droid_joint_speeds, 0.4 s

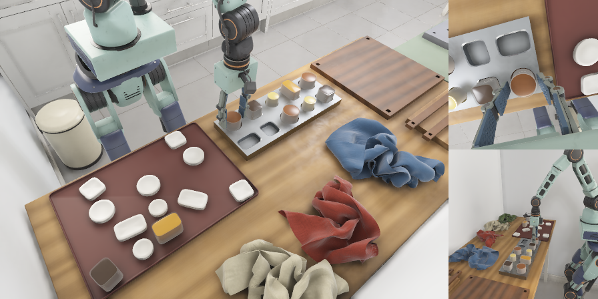R joints -33 29 -13 121 12 31 11, 412 149 58, 0 -1 -100, 0 -100 1, 61. Torso joints 399. Base. Camera 868 -256 669, -48 40 -78, 62 79 2

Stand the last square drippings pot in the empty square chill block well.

[0.02, -0.29, -0.10, -0.05, -0.13, 0.34, 0.00, 0.56, 0.000, 0.000, 0.000, 0.000]
